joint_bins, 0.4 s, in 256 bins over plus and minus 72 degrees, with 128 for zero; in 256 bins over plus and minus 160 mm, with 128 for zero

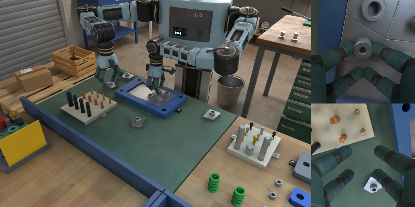R joints 80 64 -78 115 87 -94 -96, 432 -257 1016, 0 0 -100, -83 56 0, 27, tips 19 -22 131, 19 22 131, -19 22 131, -19 -21 131. L joints 74 -1 -94 104 -106 89 104, 277 -104 928, -1 -2 -100, 100 -4 -1, 17, tips 19 16 131, 19 -17 131, -19 -6 127, -19 6 127. Torso joints 746. Base. Camera 1252 258 1570, -77 -28 -57, -35 94 1

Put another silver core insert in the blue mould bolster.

128 128 128 128 128 128 128 62 128 128 128 128 128 128 128 128 128 128 128 128 134 130 137 130 136 135 125 63 128 140 131 128 111 133 128 115 131 128 141 131 128 128 128 128
